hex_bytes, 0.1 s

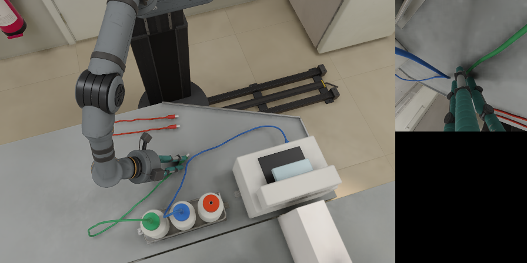R -71 1000 302, 60 74 30, -62 67 -41, 24. Base. Camera 1023, -1 92 38, 100 1 0

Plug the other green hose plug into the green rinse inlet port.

800800800800800800D04800800800
